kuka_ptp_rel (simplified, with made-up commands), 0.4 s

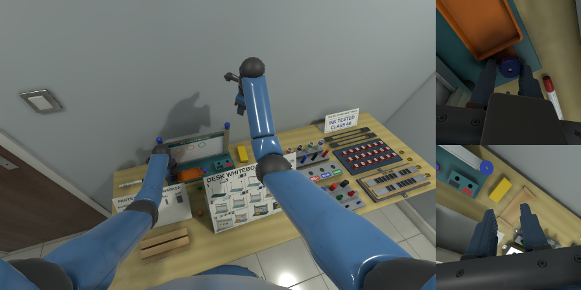R joints -11 50 75 -3 -108 128, 718 -107 395, 29 0 -96, 84 -48 26, 33. L joints 4 28 52 0 -79 -115, 585 247 39, 0 0 -100, -93 37 0, 33. Torso joints 749. Base. Head 0 52. Camera 106 0 918, 62 0 -78, 0 -100 0

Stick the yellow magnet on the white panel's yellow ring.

R: PTP_REL {A1 0.01, A2 0.02, A3 -0.06, A4 0.01, A5 0.03, A6 0.00}
L: PTP_REL {A1 0.01, A2 -1.15, A3 1.93, A4 0.04, A5 -0.80, A6 42.94}
